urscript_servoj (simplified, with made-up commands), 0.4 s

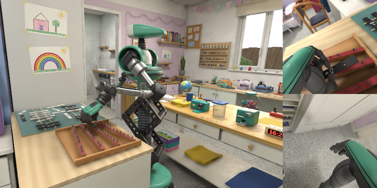R joints -15 8 0 138 0 -97 0, 316 -242 64, -24 -14 -96, 97 1 -24, 96, tips 15 -12 123, 21 106 124, 4 106 125, -13 107 122, -28 104 102. L joints -45 4 69 124 51 -62 14, 123 584 80, 20 -12 -97, -52 -85 0, 8, tips 18 -30 107, 18 -62 108, 6 -45 63, -10 -43 56, -22 -42 51. Torso joints 322. Base. Camera -434 1376 442, 30 -93 -20, -95 -31 3
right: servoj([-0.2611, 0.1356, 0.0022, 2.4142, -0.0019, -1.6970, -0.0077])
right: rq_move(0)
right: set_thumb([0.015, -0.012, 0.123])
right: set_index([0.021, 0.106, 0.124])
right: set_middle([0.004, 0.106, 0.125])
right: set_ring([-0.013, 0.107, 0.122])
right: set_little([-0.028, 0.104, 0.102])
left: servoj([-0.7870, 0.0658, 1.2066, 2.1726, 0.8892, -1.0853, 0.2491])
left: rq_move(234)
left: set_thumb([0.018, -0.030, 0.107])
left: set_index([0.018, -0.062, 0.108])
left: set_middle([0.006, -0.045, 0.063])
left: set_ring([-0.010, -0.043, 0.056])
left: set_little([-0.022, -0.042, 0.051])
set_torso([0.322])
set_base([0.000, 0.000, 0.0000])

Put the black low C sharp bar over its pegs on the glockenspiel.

left: servoj([-0.7069, 0.0466, 1.2457, 2.1535, 0.6577, -1.1347, 0.5110])
left: rq_move(255)
left: set_thumb([0.018, -0.040, 0.101])
left: set_index([0.020, -0.051, 0.103])
left: set_ring([-0.010, -0.043, 0.055])
set_base([0.000, 0.000, -0.0002])
